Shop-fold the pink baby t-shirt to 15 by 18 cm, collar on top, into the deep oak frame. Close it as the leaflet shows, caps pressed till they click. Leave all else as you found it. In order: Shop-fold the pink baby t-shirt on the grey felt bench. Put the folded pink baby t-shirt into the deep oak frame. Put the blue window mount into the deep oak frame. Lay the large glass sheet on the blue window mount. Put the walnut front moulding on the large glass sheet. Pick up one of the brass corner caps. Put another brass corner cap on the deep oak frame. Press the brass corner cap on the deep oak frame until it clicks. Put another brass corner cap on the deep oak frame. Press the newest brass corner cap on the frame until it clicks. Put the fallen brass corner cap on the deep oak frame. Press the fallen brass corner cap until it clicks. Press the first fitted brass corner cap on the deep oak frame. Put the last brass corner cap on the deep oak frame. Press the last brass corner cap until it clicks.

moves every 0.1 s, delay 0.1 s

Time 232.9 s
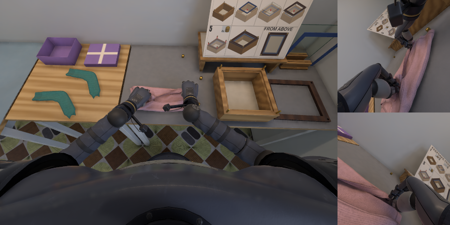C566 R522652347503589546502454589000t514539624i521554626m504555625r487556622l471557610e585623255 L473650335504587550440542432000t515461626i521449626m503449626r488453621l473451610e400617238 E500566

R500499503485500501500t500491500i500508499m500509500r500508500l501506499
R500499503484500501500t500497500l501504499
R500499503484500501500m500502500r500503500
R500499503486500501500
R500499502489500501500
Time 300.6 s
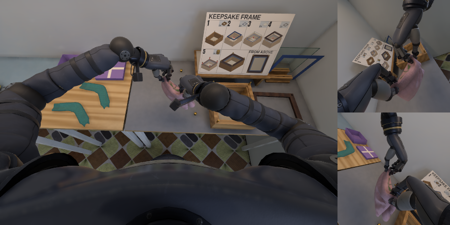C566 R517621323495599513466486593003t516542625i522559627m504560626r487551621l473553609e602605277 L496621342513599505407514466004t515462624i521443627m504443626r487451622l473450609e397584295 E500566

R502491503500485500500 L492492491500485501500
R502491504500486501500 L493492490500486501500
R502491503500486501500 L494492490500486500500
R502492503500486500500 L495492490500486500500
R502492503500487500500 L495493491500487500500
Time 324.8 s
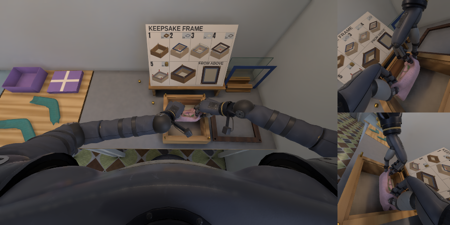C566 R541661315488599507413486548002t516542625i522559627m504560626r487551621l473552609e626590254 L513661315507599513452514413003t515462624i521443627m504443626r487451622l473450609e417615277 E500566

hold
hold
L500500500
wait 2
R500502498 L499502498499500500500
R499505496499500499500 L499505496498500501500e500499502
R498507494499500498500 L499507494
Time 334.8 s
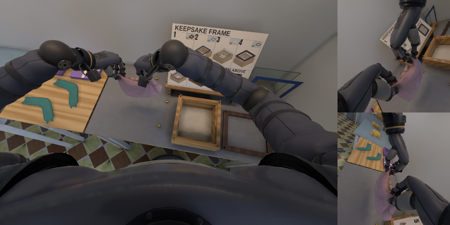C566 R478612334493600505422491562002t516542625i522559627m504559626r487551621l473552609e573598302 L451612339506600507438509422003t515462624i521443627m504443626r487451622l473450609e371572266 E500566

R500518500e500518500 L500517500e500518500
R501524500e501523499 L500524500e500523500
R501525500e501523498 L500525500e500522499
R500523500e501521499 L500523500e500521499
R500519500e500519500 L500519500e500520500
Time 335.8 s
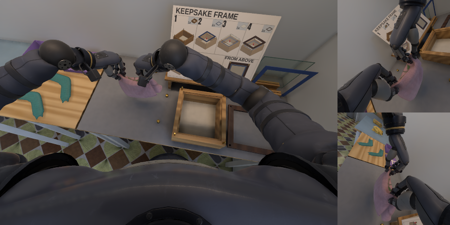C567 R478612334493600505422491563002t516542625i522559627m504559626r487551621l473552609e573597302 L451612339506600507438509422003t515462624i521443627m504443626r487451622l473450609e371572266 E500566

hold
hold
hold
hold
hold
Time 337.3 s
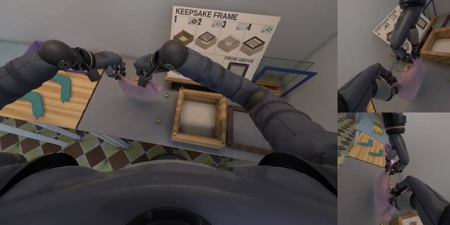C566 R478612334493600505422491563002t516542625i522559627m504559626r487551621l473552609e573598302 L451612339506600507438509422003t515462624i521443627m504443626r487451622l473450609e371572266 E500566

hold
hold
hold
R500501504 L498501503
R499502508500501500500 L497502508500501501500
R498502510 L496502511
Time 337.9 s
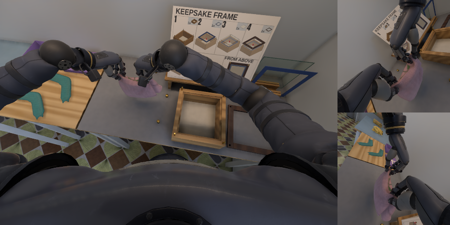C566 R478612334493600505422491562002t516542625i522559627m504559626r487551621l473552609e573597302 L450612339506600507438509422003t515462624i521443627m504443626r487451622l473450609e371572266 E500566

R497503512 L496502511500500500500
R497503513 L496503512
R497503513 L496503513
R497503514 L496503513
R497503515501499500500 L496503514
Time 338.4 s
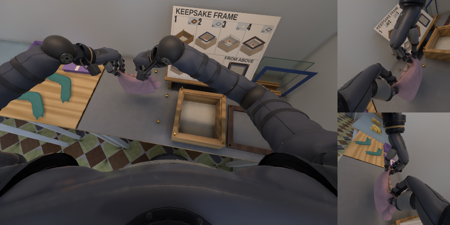C566 R476614340493600505423492563002t516542625i522559627m504559626r487551621l473552609e571597303 L448614346506600506437508423003t515462624i521443627m504443626r487451622l473450609e373574269 E500566

R497503516 L496503515
R496504516 L495503516
R496504517 L495504516500499500500
R496504518 L495504517
R496504518500500500500 L495504518
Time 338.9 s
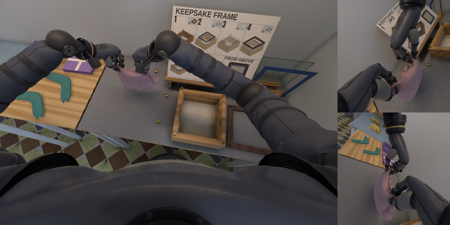C566 R474616349493600505422491562002t516542625i522559627m504559626r487551621l473552609e567595305 L446616354506600506437508422003t515462624i521443627m504443626r487451622l473450609e375576273 E500566

R496504519 L495504518
R499505520 L498505519501500500500
R502506520501499501500 L501506519
R505507521 L503506520502499499500
R505506521501500501500 L503506520
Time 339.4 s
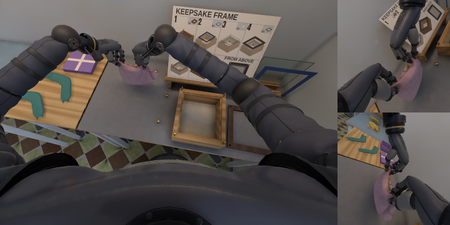C566 R472619359493600505422491562002t516542625i522559627m504559626r487551621l473552609e564593307 L445619364506600507438509422003t515462624i521443627m504443626r487451622l473450609e380578279 E500566

R504506522502501501500 L503506521
R504507522 L503507521501500500500
R504507522501500501500 L503507521502500499500
R505507522501500502500 L503507521
R505507522 L503507522
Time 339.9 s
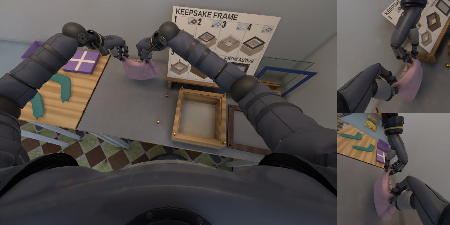C567 R474622370491599507422489562002t516542625i522559627m504559626r487551621l473552609e562592308 L447622375507599509438512422003t515462624i521443627m504443626r487451622l473450609e386582285 E500566

R505508522502500501500 L503508521501500499500
R503513515 L502512514
R502518506 L500518505501500500500
R500521498 L499521497
R499520492 L498519491501500500500
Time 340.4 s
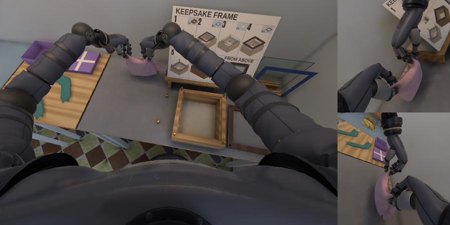C567 R476629379489599508422486562002t516542625i522559627m504559626r487551621l473552609e559591308 L448629384509599510438513422003t515462624i521443627m504443626r487451622l473450609e392585290 E500566

R498516486 L497515485
R498511481 L497511481
R498509479 L496509479e486499485
R497510479e508509493 L496509480
R497512482 L496512481
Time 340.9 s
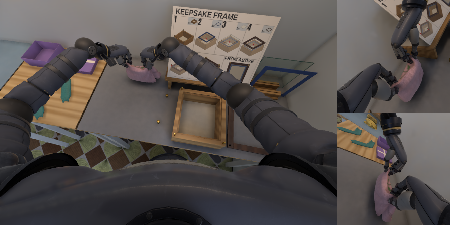C566 R474636371489599509422486562002t516542625i522559627m504559626r487551621l473552609e561598304 L447636376509599511438514422003t515462624i521443627m504443626r487451622l473450609e388587284 E500566

R498515484 L497515483
R498516484 L497516484
R498516484 L497515485
R498515485 L497515485
R498515485 L497515485
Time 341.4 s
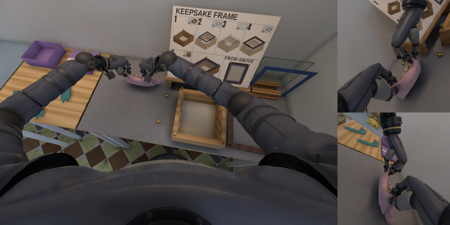C567 R473644362489599509422486562002t516542625i522559627m504559626r487551621l473552609e563603299 L445644367509599511438514423003t515462624i521443627m504443626r487451622l473450609e384589277 E500566

R498515486 L497516486
R498516487 L497515487
R498515487 L498515487
R498514487 L498514487
R499514488 L498514488
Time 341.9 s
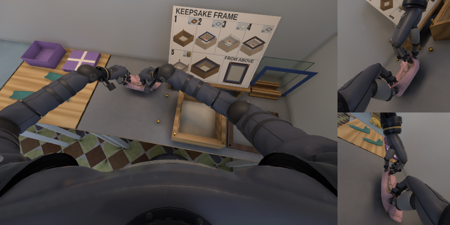C567 R471652355489599509422486562002t516542625i522559627m504559626r487551621l473552609e564608294 L444652359509599511438514422003t515462624i521443627m504443626r487451622l473450609e382590271 E500566

R499513488 L498514488
R499513489 L498513489
R498512489 L497512489
R498512490 L498511490
R499511490 L498511491
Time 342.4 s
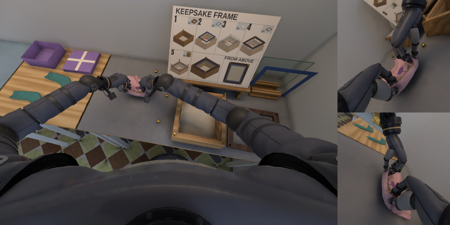C566 R470660349489599509422486562002t516542625i522559627m504559626r487551621l473552609e564612289 L443660353509599511438514423003t515462624i521443627m504443626r487451622l473450609e381592267 E500566

R499511491 L498510492
R499510492 L498510492
R499509493 L498509492
R499508493 L499508493
L499505496
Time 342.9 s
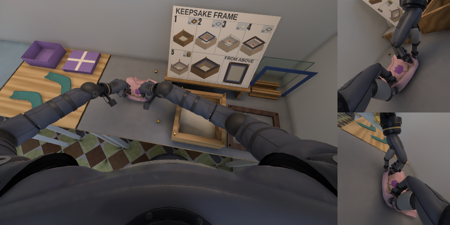C566 R470665344489599509422486562002t516542625i522559627m504559626r487551621l473552609e563615286 L442665349509599511438514422003t515462624i521443627m504443626r487451622l473450609e380593264 E500566

hold
hold
R501501500 L500501500
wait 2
Rt501515494l500501500 Li499511496
Rt500507496i499494497m500499498r500505501l499506501 Lt501493497i500505497m500500499r500494501l498494501
Rt499491499i499505499m500507499r500510500l498513501 Lt500506500i500492500m500491500r500486501l498484501
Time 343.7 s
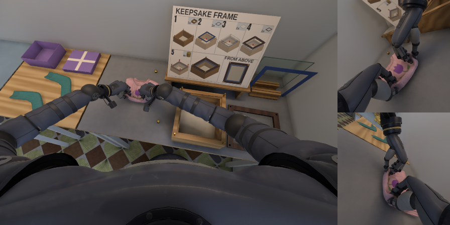C566 R469666343489599509422486562002t516542625i522559627m504559626r487551621l473552609e563615285 L442666348509599511438514423003t515462624i521443627m504444626r487451622l473450609e380593263 E500566

Rt499481500i500512499m500511499r500522501l500516500 Lt500516500i500488499m500489499r500482500l499478500
R500500500t499479500i500513499m500512500r500517500l501515499 Lt500517501i500486499m500487500r500481500l501485499
Ri500511499l501510499 Lt500513500i500489499m500488500r500489499
Rt500494500i500504500m500503500r500504499l501506500 Lt500505500i500495500m500490500r500494500l501496499
Rt500499500l500503500 Lt500501500m500496500
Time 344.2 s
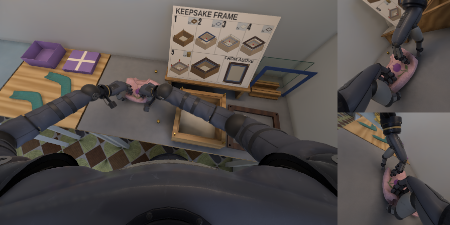C566 R470667343489599509422486562035t515522624i521572625m504572625r487571622l472572609e563615285 L441666348509599511438514422034t515478625i521428625m504429625r487429622l472429609e380593263 E500566

Ri500498500r500501500 Li500501500m500501500r500499500
R500499500
Ri500499500 L500499500m500502500
R500499500
R500499500 L500499500
hold
R500499500 L500498500
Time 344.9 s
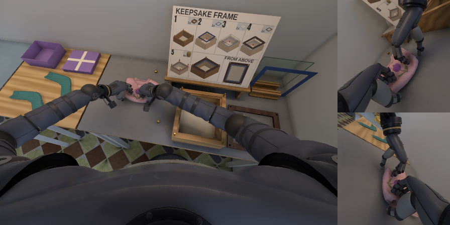C566 R469666343489599509422486562036t515521624i521572625m504572625r487573622l472575609e563615285 L441666348509599511438514422037t515479625i521428625m504427625r487427622l472426609e380593263 E500566

hold
R500499500
hold
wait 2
R501496500t500501500i500499500r500494500l500494500 L500497500t500496500i500504500m500504500r500504500l500504500
R501491500t501505500i500497500m500499500 L500494500
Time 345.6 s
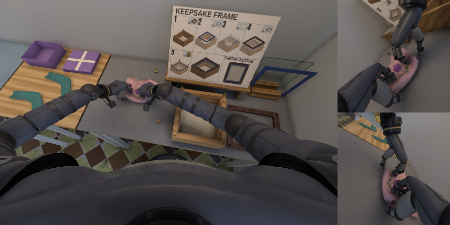C566 R469666343489599509422486562036t515521624i521572625m504572625r487573622l472575609e563615285 L441666348509599511438514422037t515479625i521428625m504427625r487427622l472426609e380593263 E500566

R501486500t500503500i500497500m500497500r500497500l500497500 L500490500t500498500i500501500m500499500r500505500l500505500
R501483500t500503500m500499500r500497500l500498500 L500487500t500493499i500503500m500501500r500505500l500504500
R503484503499503499500t500507499i500495499m500497500r500497500l500497500 L499485500t501489498i500505499m500502500l500504500
R504488505498505498500t500501500i500499500m500499500l500498500 L499485501t501487497i500506499m500504500
R504493507497507498500t500505499i500496499m500498499r500502500l500502500 L498488507498500501500t500504500i500499500m500501500r500497500l500497500
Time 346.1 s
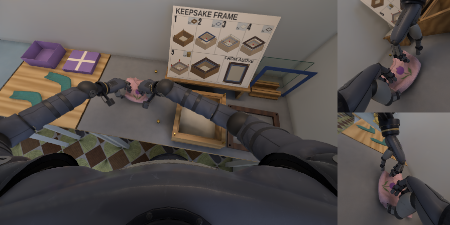C566 R470659344490599509423487563028t515526624i521568625m504570625r487566622l472569609e564614287 L441660348509599511438514422024t515471624i521433625m504430625r487434622l472432609e378591263 E500566

R504495510497508498500t500497500i500502500m500499500 L497492513496500503500
R504497511497508497500t500498500r500503500 L496496516495500504500t499509502
R505497510497508497500t500497501i500502501 L496496516495499504500
R505497510497509497500 L496496516496499504500
R505497510497509497500 L497496516496500503500
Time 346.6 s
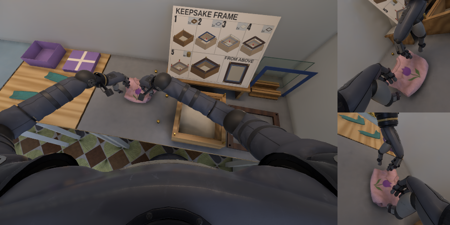C567 R473656348495600504433494574027t515526624i521568625m504568625r487568622l472570609e561613288 L439656354504600504438506421027t515474624i521432625m504431625r487431622l472429609e380589269 E500566

R505497510497509497500 L497498516497500502500
R505499512498509497500e494495506 L499500516
R505501515499509499500 L500503516499500501500
R505503516500509500500 L500503516
R505504517500510500500 L500503517
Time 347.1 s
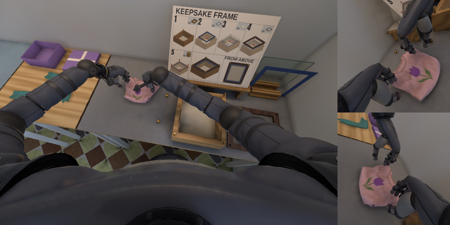C566 R476655355500600500446500584028t515526624i521568626m504568625r487569622l472570609e557611291 L438656362500600499438500421028t515475624i521432625m504431625r487431622l472429609e385590276 E500566

R505504517500510500500 L500503516
R505503518500509500500 L501503516
R505503517501509500500 L500503516
R504503515501508499500 L500503514
R503503511500506500500 L501502511
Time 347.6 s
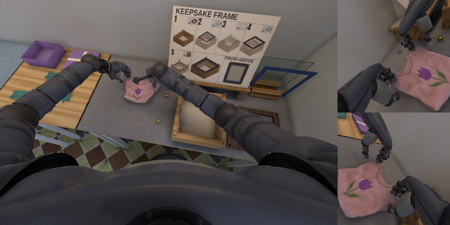C566 R478657364500600500462500592028t515526624i521568626m504568625r487569622l472570609e552610292 L438658371500600499438499421028t515475624i521432625m504431625r487431622l472429609e391592283 E500566

R503502508500505500500e498495505 L500502507
R502501505e500495505 L500501504
Re501496503 L500500502
hold
R500500500500501500500
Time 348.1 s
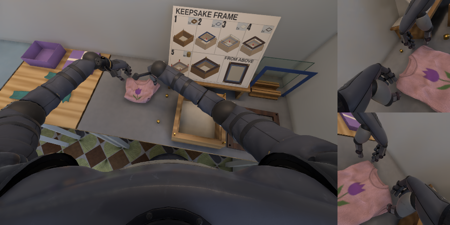C567 R479658368500600500468500595028t515526624i521568626m504568625r487569622l472570609e551608294 L438659375500600499438500421028t515475624i521432625m504431625r487431622l472429609e394593285 E500566

hold
R500500499500500500500
hold
R500501500 L500500500
R500503500 L501502500
R499505501e502497504 L502505501
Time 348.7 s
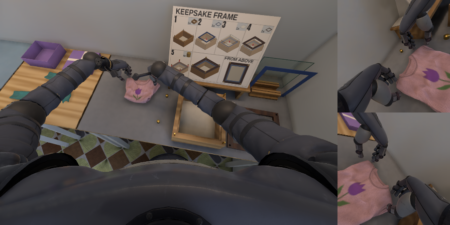C566 R480659368500600500469500595028t515526624i521568626m504568625r487569622l472570609e550608294 L438659375500600500438500421028t515475624i521432625m504431625r487431622l472429609e394593286 E500566

R499506501e502496505 L503507501
R500506501e501496504 L503507501
R499506501e500497502 L503506500
R499507501 L503506500
R499506500 L503507500
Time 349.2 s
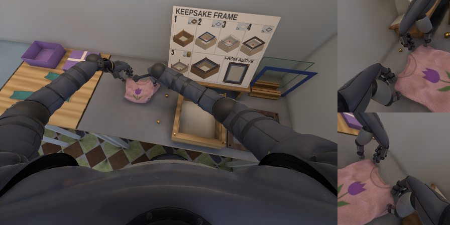C567 R479662368500600500469500595028t515526624i521568626m504568625r487569622l472570609e551606296 L440662375500600499438500421028t515475624i521432625m504431625r487431622l472429609e396594286 E500566

R499506500e500498502 L503507501
R499504500
hold
hold
hold
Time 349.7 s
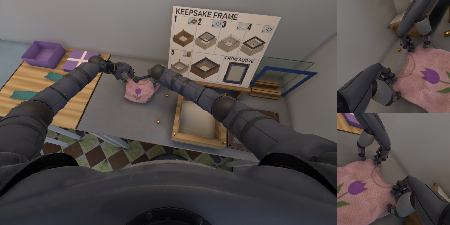C567 R479664369500600500469500595028t515526624i521568626m504568625r487569622l472570609e550605297 L441664376500600499438500421028t515475624i521432625m504431625r487431622l472429609e398595287 E500566

R500502500 L500502499
R500505500 L500505500
R500506500 L500507500
R500506500e501497502 L500506500
R501506500e502495504 L500505500
R501505500e502496504 L500505500
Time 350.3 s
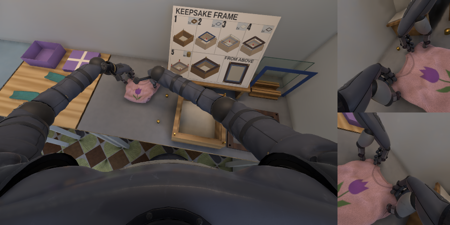C566 R478667369500600500469500595028t515526624i521568626m504568625r487569622l472570609e550605297 L441667376500600499438500421028t515475624i521432625m504431625r487431622l472429609e399596287 E500566

hold
Ri500501500
R501502500 L500501500
hold
Rt500504500i500496500m500496500r500495500l500495500 Lt500495500i500503500m500503500r500505500l500504500
Rt500505500r500494500 Lt500494500m500504500l500505500
Rt500505500i500495500m500495500r500494500l501495500 L500502500t500494500i500504500m500504500r500505500l501505500
